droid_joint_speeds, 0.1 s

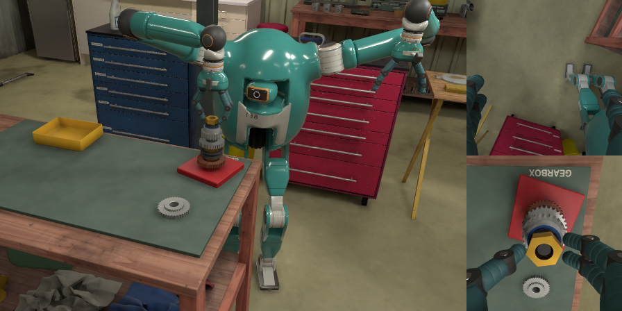R joints 129 74 -89 112 -65 88 167, 434 -185 199, 0 0 -100, 24 97 0, 41, tips 0 -29 146, 12 28 146, -12 28 146. L joints 113 112 -62 115 -60 111 -55, 327 404 279, -1 0 -100, 0 -100 0, 126, tips 0 75 145, 12 -74 147, -12 -74 147. Torso joints 438. Base. Camera 1592 -148 698, -88 2 -48, 0 100 4

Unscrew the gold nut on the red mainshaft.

[0.00, -0.01, 0.00, -0.01, 0.00, 0.00, 0.00, 0.87, 0.000, -0.049, 0.003, 0.000, -0.019, 0.000, 0.000, -0.012, 0.002, 0.00, 0.00, 0.00, -0.01, 0.00, 0.00, -0.01, 0.00, 0.000, 0.000, 0.000, 0.000, 0.000, 0.000, 0.000, 0.000, 0.000, 0.000, 0.000, 0.000, 0.00]
